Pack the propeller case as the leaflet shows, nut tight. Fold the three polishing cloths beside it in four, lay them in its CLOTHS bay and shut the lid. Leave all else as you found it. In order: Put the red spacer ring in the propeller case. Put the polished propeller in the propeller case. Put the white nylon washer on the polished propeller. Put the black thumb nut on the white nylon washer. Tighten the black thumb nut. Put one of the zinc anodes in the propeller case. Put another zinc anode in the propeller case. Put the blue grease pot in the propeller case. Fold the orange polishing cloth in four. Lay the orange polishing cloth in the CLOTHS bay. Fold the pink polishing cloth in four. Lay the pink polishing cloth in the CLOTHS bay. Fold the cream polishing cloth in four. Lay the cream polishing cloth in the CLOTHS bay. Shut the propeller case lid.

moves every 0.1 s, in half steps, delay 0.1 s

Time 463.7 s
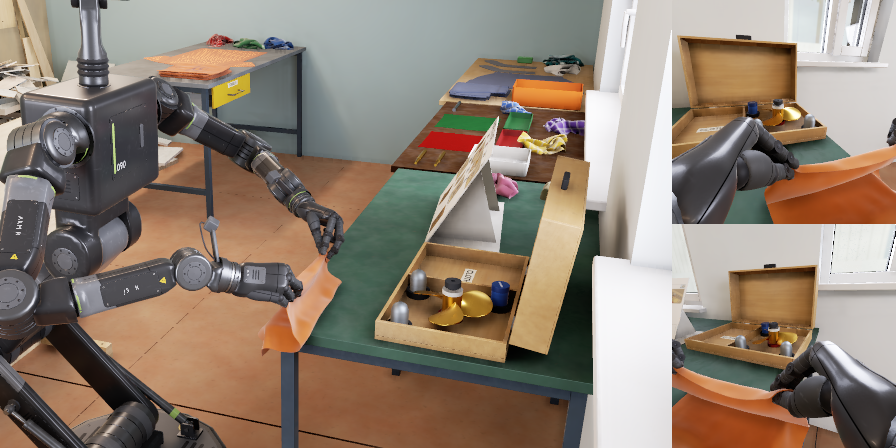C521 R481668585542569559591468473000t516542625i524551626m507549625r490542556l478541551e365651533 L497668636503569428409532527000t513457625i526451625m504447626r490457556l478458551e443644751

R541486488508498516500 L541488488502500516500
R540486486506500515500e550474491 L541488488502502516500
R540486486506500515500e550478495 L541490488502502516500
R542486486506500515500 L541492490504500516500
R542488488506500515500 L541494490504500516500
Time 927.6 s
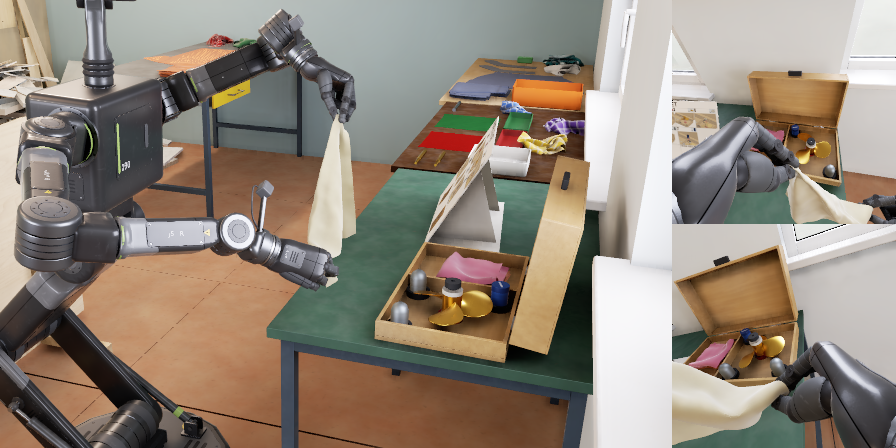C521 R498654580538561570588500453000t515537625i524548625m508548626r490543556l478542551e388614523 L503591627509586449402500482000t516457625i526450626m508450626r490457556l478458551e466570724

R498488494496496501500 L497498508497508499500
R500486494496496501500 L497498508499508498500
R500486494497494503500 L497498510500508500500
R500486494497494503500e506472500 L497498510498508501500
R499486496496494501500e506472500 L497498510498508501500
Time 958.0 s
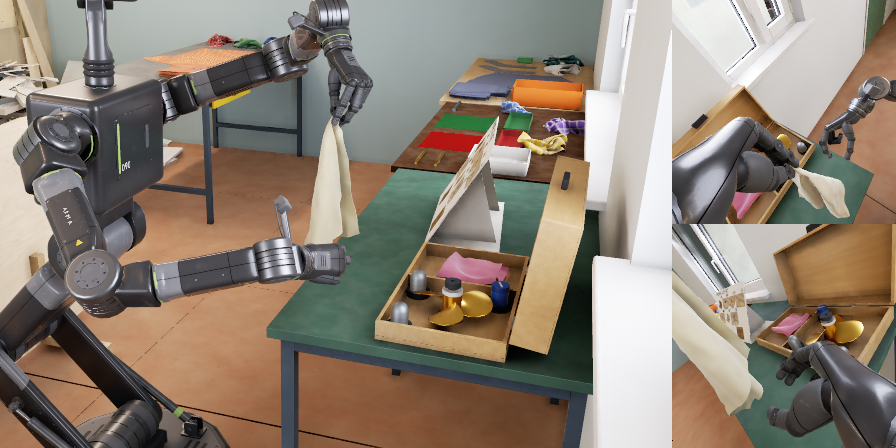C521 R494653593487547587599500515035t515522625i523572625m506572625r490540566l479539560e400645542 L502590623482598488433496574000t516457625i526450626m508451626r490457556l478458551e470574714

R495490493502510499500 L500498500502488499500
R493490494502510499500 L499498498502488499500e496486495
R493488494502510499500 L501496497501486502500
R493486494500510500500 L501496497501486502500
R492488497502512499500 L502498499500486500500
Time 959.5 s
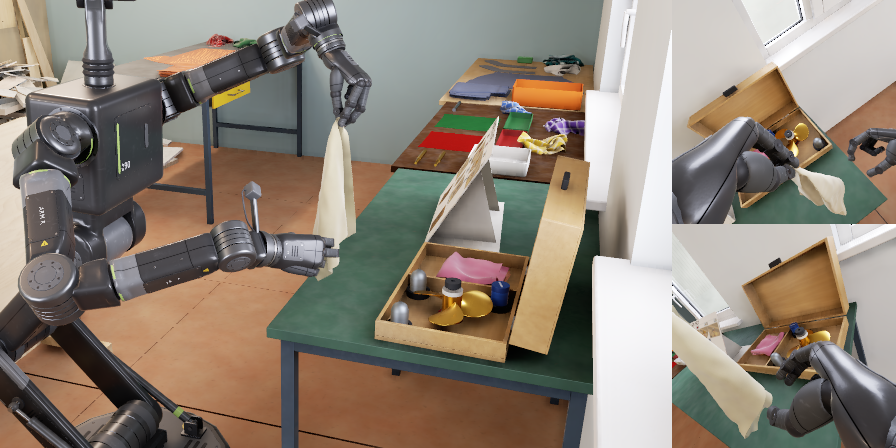C521 R491646589516542589598499483035t515522625i523572625m506572625r490540566l479539560e384643533 L505590620485598484410493543000t516457625i526450626m508451625r490457556l478458551e467568710

R489488500502514499500 L502498499501482502500
R489488500502514499500 L501498497500482500500
R490488502504514499500 L501496497500484500500e493486488
R490488502504514500500e485490489 L502496499500484500500
R490488502502514499500 L502496499501484502500
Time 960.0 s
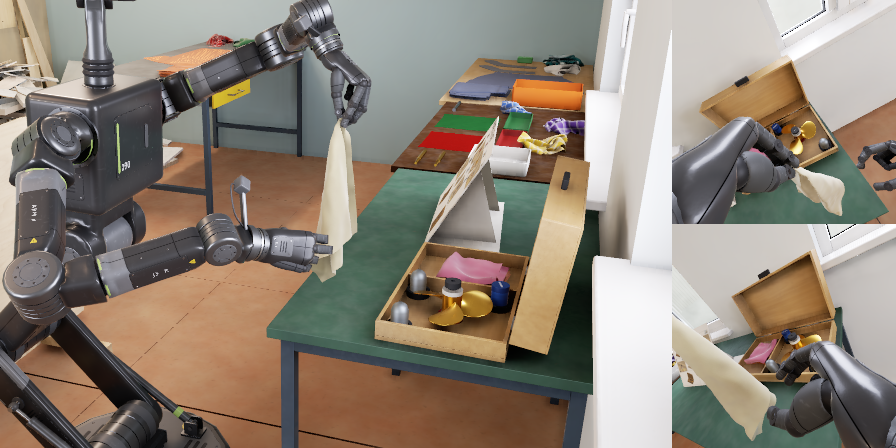C521 R489643589527540587596499471035t515522625i523572625m506572625r490540566l479539560e379641531 L505590618487598482405492529000t516457625i526450626m508451625r490457556l478458551e466566707

R490486502502514499500 L502498499501482502500
R491488504502514499500 L501498497501482502500
R491486504504514499500 L501496497500482500500
R490488502502514499500 L502496499500484500500
R490488502502512499500 L502496499500484500500
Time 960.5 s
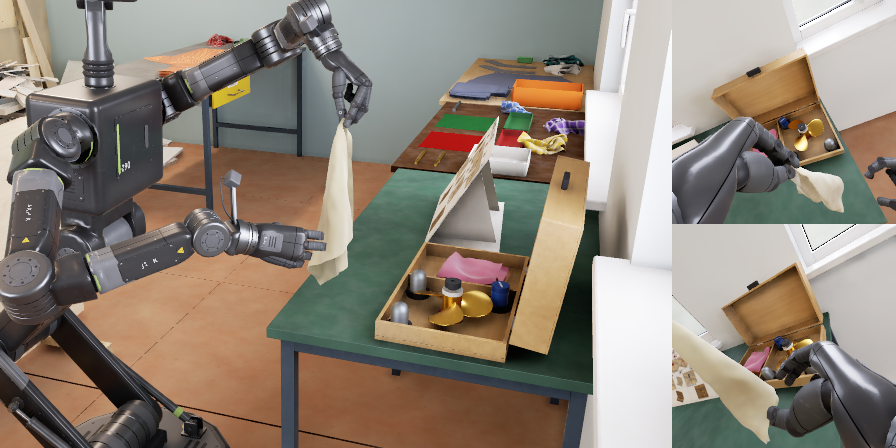C521 R487641588537538585592499460035t515522625i523572625m506572625r490540566l479539560e375641529 L506589617488597481402491516000t516457625i526450626m508451625r490457556l478458551e465564703

R490488502502512499500 L502498499503482501500
R491488504504514499500 L501498497503482501500
R491488504504514499500 L501498497500482500500
R491488504502514499500 L500496500500482500500
R491486506502514499500 L500496500500482500500
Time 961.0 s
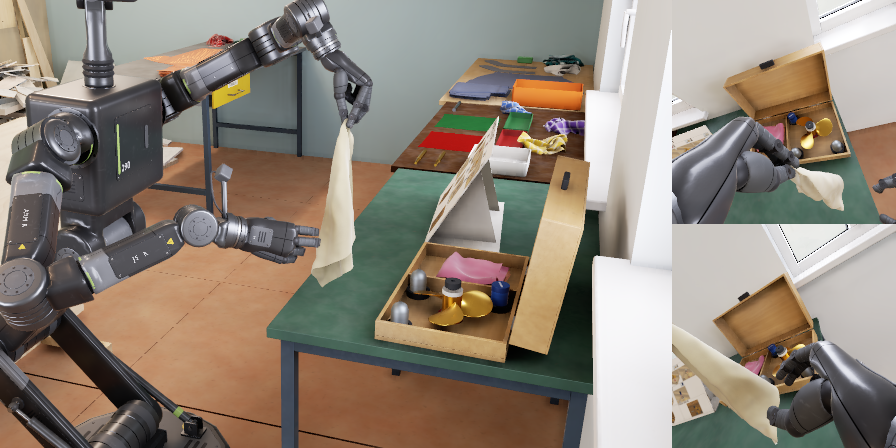C521 R485638588548535580586500449035t515522625i523572625m506572625r490540566l479539560e372645532 L507589616490598481400490500000t516457625i526450626m508451625r490457556l478458551e464562699

R492486507504516499500 L501496497501482502500
R492488507503516497500 L502498499501482502500
R493488509501516497500 L502498499500482500500
R494490511501514497500 L500498500500482500500
R494490513501514497500 L500496500498482501500
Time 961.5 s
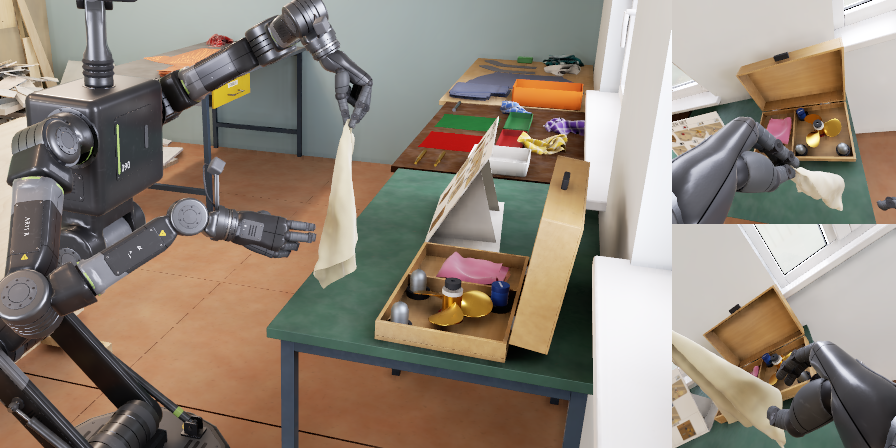C521 R484636589559533574578500438035t515522625i523572625m506572625r490540566l479539560e372653537 L508589615493598480402489484000t516457625i526450626m508451625r490457556l478458551e463561694

R494490513503514497500 L500496500498482501500
R496488512503514497500e510522524 L500498500500484500500e491490482
R495490515501512497500e510520524 L500498500501484502500
R495490515501512497500e510522526 L498498501501484502500
R495490515501512497500 L501498502500482500500
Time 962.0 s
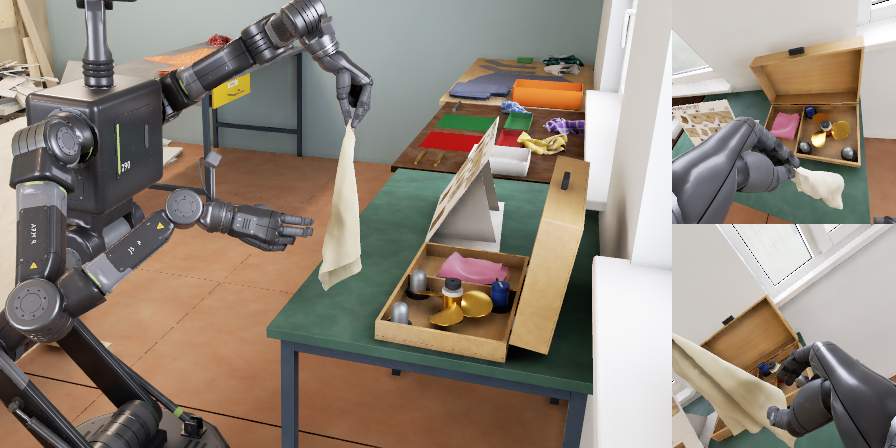C521 R483633591568530567570500429035t515522625i523572625m506572625r490540566l479539560e374659543 L508589614495598478405488470000t516457625i526450626m508451625r490457556l478458551e461560690

R496490512501514497500 L500498500500484500500
R497490514501514497500 L500496500500484500500
R497490514503514497500 L500496500500484500500
R495490515503512497500 L500496500500484500500
R494490513501512497500 L500498500499482503500
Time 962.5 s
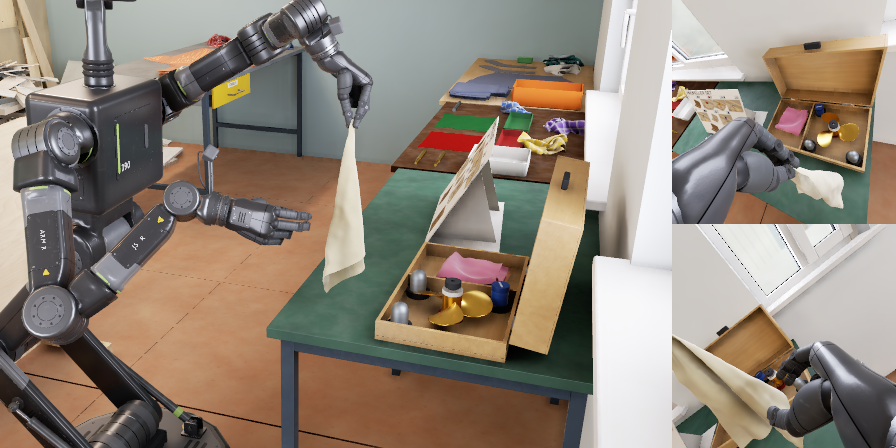C521 R483631593576528559562499421035t515522625i523572625m506572625r490540566l479539560e377665551 L509589614498598478411488457000t516457625i526450626m508451625r490457556l478458551e459559685

R494490513501514497500 L500498500499482503500
R496490512501514497500 L500498500500484500500
R495490515501514497500 L499496503500484500500
R495490515501514497500 L498496501500484500500
R495490515503514497500 L500496500500482500500
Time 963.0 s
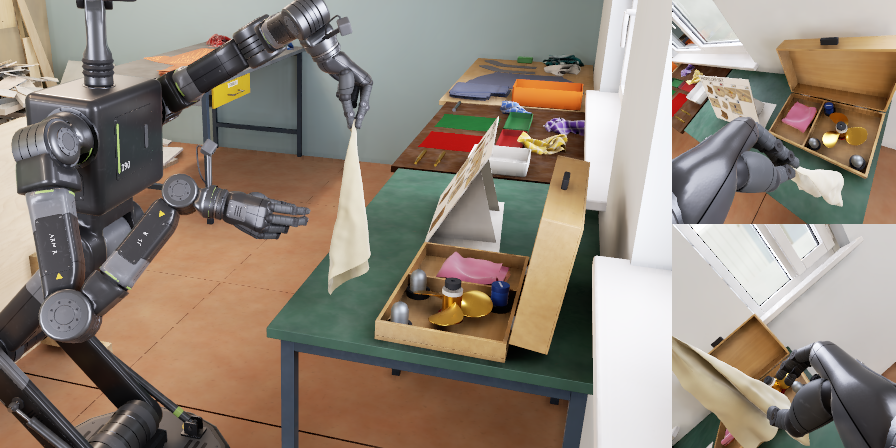C521 R482630595582525551553499415035t515522625i523572625m506572625r490540566l479539560e381670560 L510589613500597478417487445000t516457625i526450626m508451625r490457556l478458551e458560680

R497490514503512497500 L500498500500484500500
R497490514501512497500 L500498500500484500500
R497488514501512497500e518508529 L500498500501484502500
R496490512501512497500e517506526 L501498502500484500500
R495492510501510497500 L499498503500488500500
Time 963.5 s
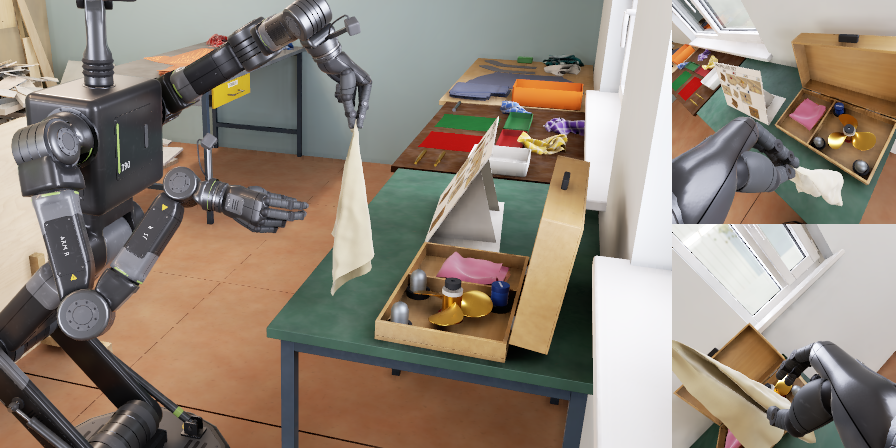C521 R482627598588522541542500409035t515522625i523572625m506572625r490540566l479539560e385673569 L510589612502597478427486433000t516457625i526450626m508451625r490457556l478458551e455561674

R497494508502506499500 L499498503500492500500
hold
R499496503
hold
hold
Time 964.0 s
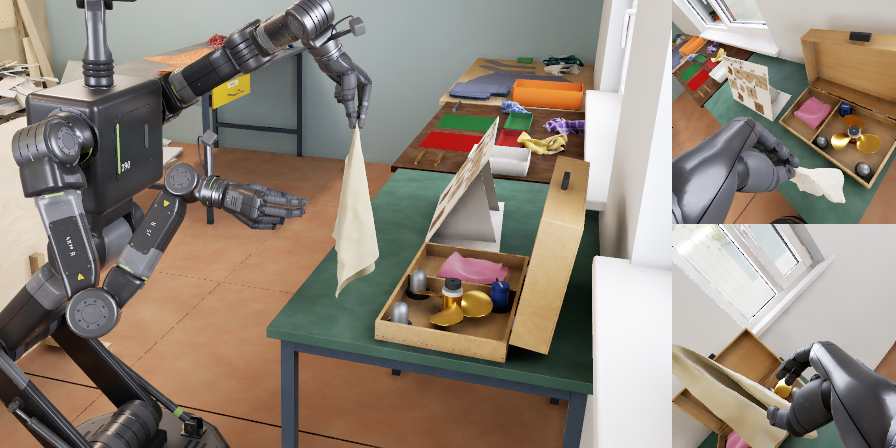C521 R482626599590521537538501407035t515522625i523572625m506572625r490540566l479539560e387674572 L510589612503598478431486428000t516457625i526450626m508451625r490457556l478458551e454562671

hold
L497496503
hold
R500498504 L498496505
hold
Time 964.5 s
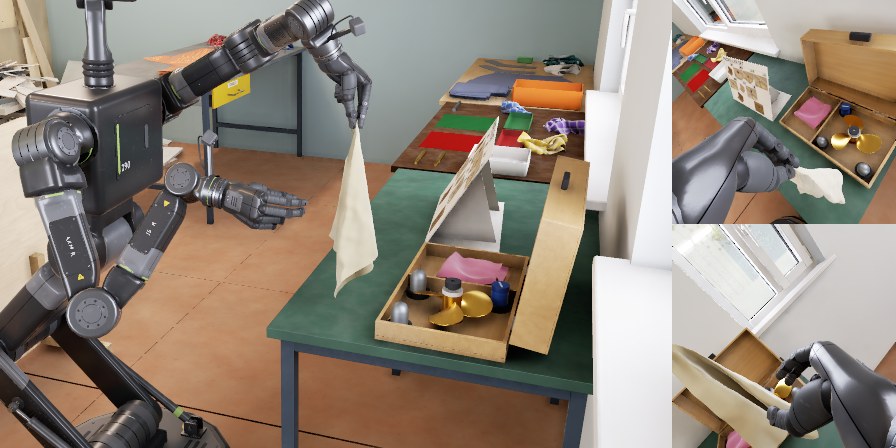C521 R482626599590521537538501408035t515522625i523572625m506572625r490540566l479539560e387674572 L510589612503598478431486429000t516457625i526450626m508451625r490457556l478458551e454562671

hold
hold
hold
hold
hold
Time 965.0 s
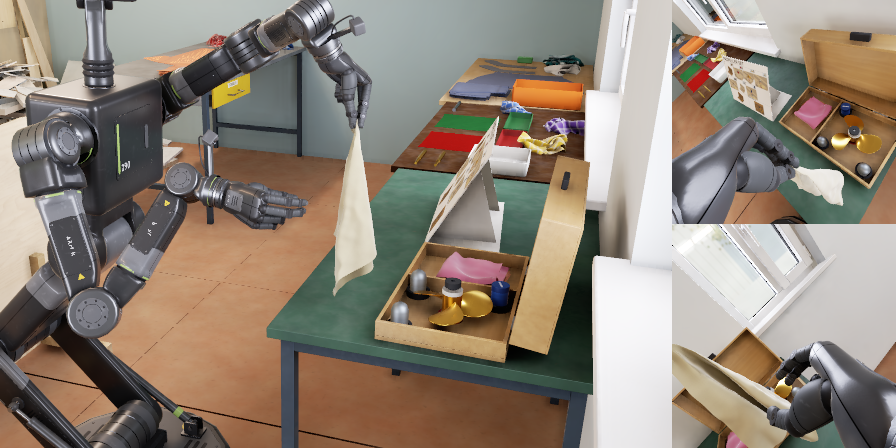C521 R482626599590521537538501408035t515522625i523572625m506572625r490540566l479539560e387674572 L510589613503598478431486429000t516457625i526450626m508451625r490457556l478458551e454561671

hold
hold
hold
hold
hold
